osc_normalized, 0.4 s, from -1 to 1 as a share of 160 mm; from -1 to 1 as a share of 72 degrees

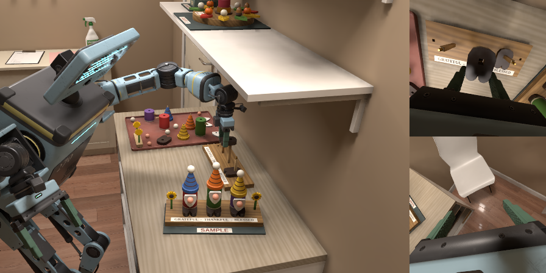R 367 -471 267, 55 -14 -82, -25 -97 0, 110. L 599 350 132, 1 1 -100, 48 -88 0, 51. Base. Camera 840 -1062 920, -20 86 -48, 97 25 5

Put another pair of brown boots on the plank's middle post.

[0.000, 0.000, 0.000, 0.000, 0.000, 0.000, -1.00, 0.000, -0.001, -0.032, 0.000, 0.000, 0.000, 0.23, 0.000, 0.000, 0.000]
